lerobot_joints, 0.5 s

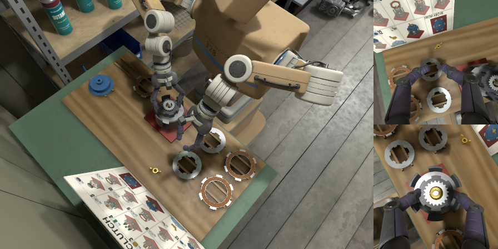R joints 135 10 -104 101 -50 19 -138, 423 15 115, 23 41 -88, 87 -49 0, 55, tips 0 -36 146, 0 36 146. L joints 149 23 -115 98 -66 20 -115, 506 177 190, 49 -10 -87, -21 -98 -1, 22, tips 0 20 146, 0 -19 147. Torso joints 293. Base. Camera 731 404 970, -32 -30 -90, -72 70 2
{"right_j1.pos": 134.9, "right_j2.pos": 10.5, "right_j3.pos": -104.4, "right_j4.pos": 101.1, "right_j5.pos": -49.7, "right_j6.pos": 18.6, "right_j7.pos": -138.3, "right_grip.pos": 44, "right_thumb_x.pos": 0.0, "right_thumb_y.pos": -35.6, "right_thumb_z.pos": 145.6, "right_index_x.pos": 0.0, "right_index_y.pos": 36.3, "right_index_z.pos": 146.5, "left_j1.pos": 149.1, "left_j2.pos": 22.8, "left_j3.pos": -114.6, "left_j4.pos": 98.3, "left_j5.pos": -65.8, "left_j6.pos": 19.9, "left_j7.pos": -115.0, "left_grip.pos": 18, "left_thumb_x.pos": 0.0, "left_thumb_y.pos": 19.6, "left_thumb_z.pos": 146.1, "left_index_x.pos": 0.0, "left_index_y.pos": -19.4, "left_index_z.pos": 146.8, "t1.pos": 293.1, "forward.pos": 0.0, "left.pos": 0.0, "turn_left.pos": 0.0}

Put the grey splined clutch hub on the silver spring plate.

{"right_j1.pos": 133.7, "right_j2.pos": 10.5, "right_j3.pos": -105.0, "right_j4.pos": 101.8, "right_j5.pos": -49.3, "right_j6.pos": 17.0, "right_j7.pos": -138.4, "right_grip.pos": 32, "right_thumb_x.pos": 0.0, "right_thumb_y.pos": -9.1, "right_thumb_z.pos": 137.7, "right_index_x.pos": 0.0, "right_index_y.pos": -2.8, "right_index_z.pos": 132.5, "left_j1.pos": 149.0, "left_j2.pos": 22.8, "left_j3.pos": -114.7, "left_j4.pos": 98.1, "left_j5.pos": -65.7, "left_j6.pos": 19.9, "left_j7.pos": -115.1, "left_grip.pos": 18, "left_thumb_x.pos": 0.0, "left_thumb_y.pos": 19.9, "left_thumb_z.pos": 146.1, "left_index_x.pos": 0.0, "left_index_y.pos": -18.6, "left_index_z.pos": 146.7, "t1.pos": 293.0, "forward.pos": 0.0, "left.pos": -0.1, "turn_left.pos": 0.0}
